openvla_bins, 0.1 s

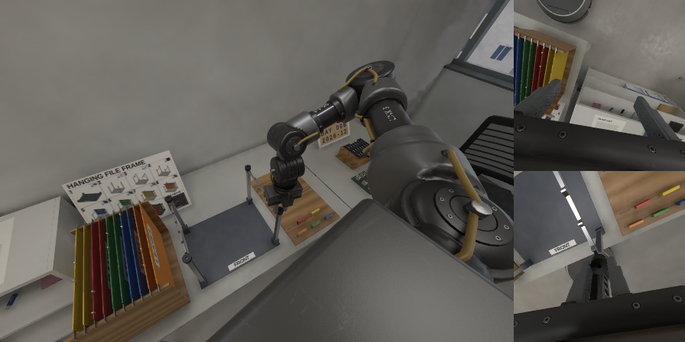R 81 131 686, 0 68 73, 95 -23 22, 24. L -569 279 197, 0 68 73, -79 45 -42, 110. Base. Head -38 47. Camera 870, 0 -68 -73

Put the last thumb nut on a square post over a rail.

128 128 128 128 156 158 0 128 128 128 128 128 128 255 128 128 128 128 128
